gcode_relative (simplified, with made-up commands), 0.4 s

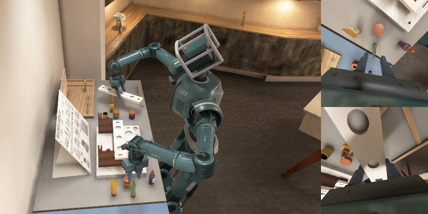R 395 -394 89, -29 18 -94, -53 -85 0, 58. L 385 346 112, 0 1 -100, -94 -33 0, 36. Base. Camera 526 1268 1188, -19 -79 -58, -98 17 10

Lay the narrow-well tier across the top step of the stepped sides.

T1 G91 G1 X20.6 Y87.6 Z24.4 A0.1 B-0.1 C-11.7 S47.8
